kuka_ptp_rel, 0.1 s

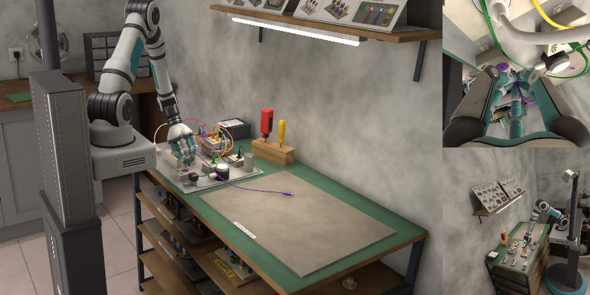R joints -41 38 119 -39 49 151, 418 158 84, 10 -54 -83, 20 -81 55, 7, tips 0 -11 142, 9 -3 146, 7 8 145, -8 10 144, -10 -4 146. Torso joints 750. Base. Camera -358 -1290 817, 50 78 -38, 85 -53 2

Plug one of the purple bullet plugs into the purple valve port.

PTP_REL {A1 -0.55, A2 -0.37, A3 0.91, A4 0.07, A5 -0.29, A6 0.66}
GRIP(27.9)
SET_thumb({thumb_x 0.0, thumb_y 0.0, thumb_z 1.0})
